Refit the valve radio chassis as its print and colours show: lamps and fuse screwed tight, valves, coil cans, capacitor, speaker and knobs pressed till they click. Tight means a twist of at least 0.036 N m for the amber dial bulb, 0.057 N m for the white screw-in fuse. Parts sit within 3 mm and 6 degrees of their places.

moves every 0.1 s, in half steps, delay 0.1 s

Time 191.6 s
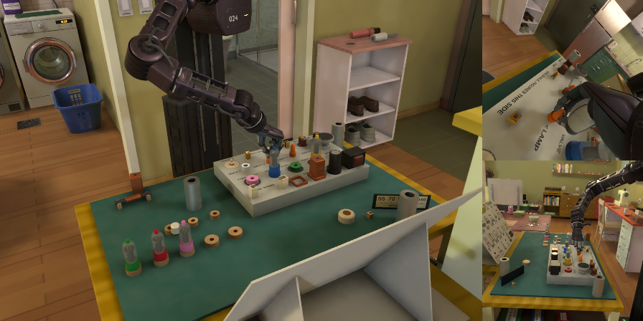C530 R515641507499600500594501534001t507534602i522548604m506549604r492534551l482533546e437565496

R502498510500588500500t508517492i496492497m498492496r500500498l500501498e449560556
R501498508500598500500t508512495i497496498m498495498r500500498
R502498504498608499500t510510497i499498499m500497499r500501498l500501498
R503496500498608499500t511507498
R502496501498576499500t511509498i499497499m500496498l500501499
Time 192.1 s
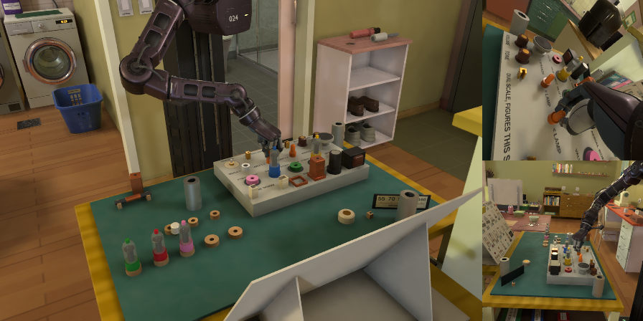C530 R515641507500600501587500452000t504535601i520548604m505548604r492535548l482534544e429584513

R500496503497534500500t510509497i499495498m500496498r499501499
R502496504499508502500t510511496i499494498
hold
Rt510512496i498492498m499495499r500501499
hold
R502498507t509504499i499498499m500501500r500500501l500500501
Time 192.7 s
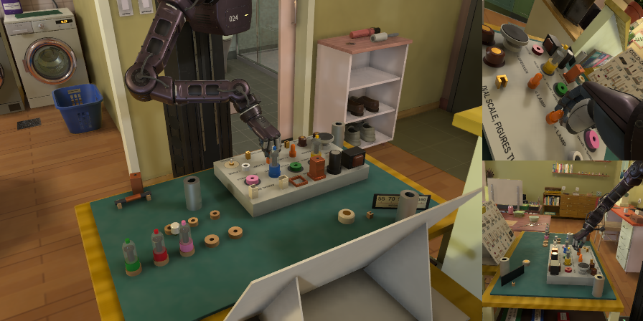C530 R515641507500600500579500439000t504536601i520548605m505546603r491536547l482535543e429587517

R503500505t508488503i500510501m501513502r500498505l500499503
Rt507476503i501518501m501520502l501498506
R502498507t507474503i500520501m500520502r500499506l500499504
R500478503t506478501i500513500r500500504
R497454497499502502500t502491500r500500503l500500501
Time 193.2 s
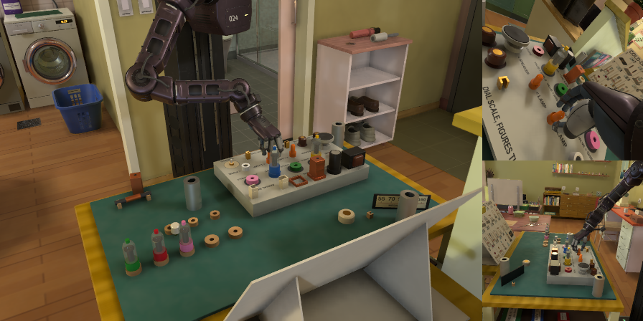C530 R515641508500600500579500439038t511514605i520566606m505565606r492534553l482533548e429587516

R489434485500506500500t501498500i500501500l500500501
R476424475500512500500r500500501
R460432457500520500500l501500501
R446450443499526502500
R435474431499532502500
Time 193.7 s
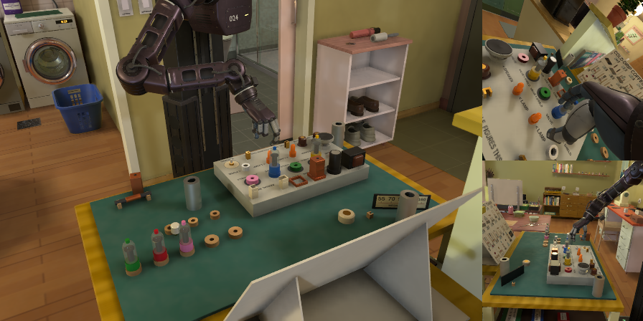C530 R509624501500600500572500431046t513510605i520569606m505568606r492534555l482533549e423576510

R429488426500536500500l500500501e451428483
R428496423500536500500
R427498422500536500500
R425500421499538502500
R427500422500538503500
